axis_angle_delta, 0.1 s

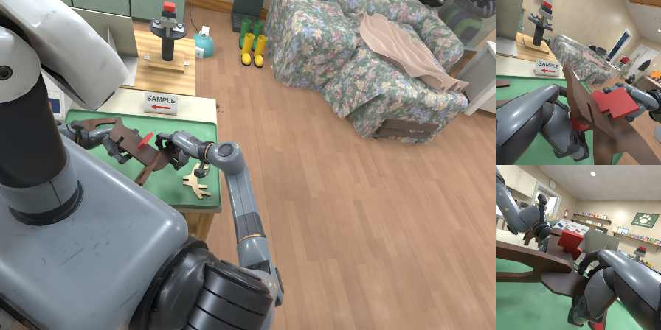R 452 149 112, -21 48 -85, 25 87 42, 20, tips 15 20 108, 26 73 108, 6 40 68, -13 38 63. L 402 221 111, 20 -87 -46, -94 -29 15, 19, tips 16 -20 107, 26 -74 108, 6 -37 71, -13 -36 65. Base. Camera -33 -210 872, 63 14 -77, 48 -84 24

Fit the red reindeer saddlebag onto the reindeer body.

right position: 0.0 0.0 0.0; rotation: 0.43 0.90 -0.10 0.1; gripper: 0.6; thumb: 0.4 1.6 -0.5; index: -0.1 -1.6 -0.6; middle: 0.0 0.0 0.0; ring: 0.0 0.0 0.0
left position: -0.4 -0.1 0.0; rotation: -0.77 -0.64 0.00 0.6; gripper: 0.4; thumb: 0.3 -1.6 -0.5; index: -0.1 1.6 -0.6; middle: 0.0 -0.1 -0.1; ring: 0.0 -0.1 -0.1
